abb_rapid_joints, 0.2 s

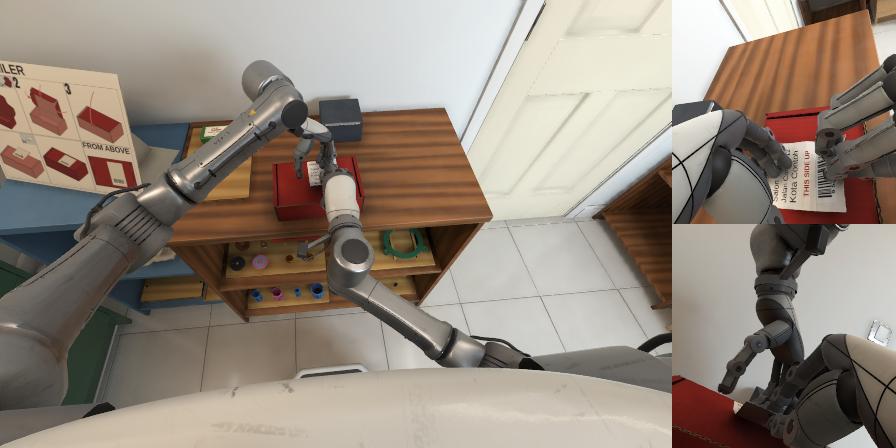R joints 6 12 -48 103 -68 -51 87, 577 -28 95, 77 10 -64, 64 -10 76, 0, tips 17 43 133, 25 55 135, 6 57 134, -11 53 130. L joints 49 20 -43 92 55 -85 6, 630 0 89, -22 14 -97, -53 82 24, 57, tips 12 -13 134, 25 -86 135, 7 -85 134, -11 -87 131. Torso joints 753. Base. Camera 121 -6 637, 53 -5 -85, -9 -100 0
T_ROB_R: MoveAbsJ [6.3,12.5,-48.2,102.7,-67.6,-51.1,86.7], vmax, fine, tool0;
T_ROB_R: g_MoveTo 0.0;
T_ROB_R: Set_thumb [17.4,43.2,133.4];
T_ROB_R: Set_index [25.3,54.5,134.7];
T_ROB_R: Set_middle [6.2,57.4,134.3];
T_ROB_R: Set_ring [-11.2,53.0,130.3];
T_ROB_L: MoveAbsJ [49.4,20.0,-43.3,92.0,55.0,-85.3,6.2], vmax, fine, tool0;
T_ROB_L: g_MoveTo 56.9;
T_ROB_L: Set_thumb [12.3,-12.6,134.3];
T_ROB_L: Set_index [25.1,-86.2,135.4];
T_ROB_L: Set_middle [6.7,-85.2,134.1];
T_ROB_L: Set_ring [-10.9,-86.8,130.8];
Set_torso [752.9];
Set_base [0.0,0.0,0.0];

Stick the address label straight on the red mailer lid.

T_ROB_R: MoveAbsJ [6.4,12.4,-48.1,102.7,-67.3,-51.1,86.5], vmax, fine, tool0;
T_ROB_R: Set_thumb [12.9,53.7,129.9];
T_ROB_R: Set_index [23.8,48.8,132.4];
T_ROB_R: Set_middle [5.9,52.7,132.1];
T_ROB_R: Set_ring [-11.5,51.7,129.9];
T_ROB_L: MoveAbsJ [49.5,19.7,-43.7,90.8,55.3,-85.6,6.0], vmax, fine, tool0;
T_ROB_L: g_MoveTo 61.3;
T_ROB_L: Set_thumb [12.5,-12.6,134.3];
T_ROB_L: Set_index [24.2,-89.1,136.0];
T_ROB_L: Set_middle [5.7,-91.7,136.1];
T_ROB_L: Set_ring [-11.9,-90.3,131.7];
Set_base [-0.2,0.1,0.0];
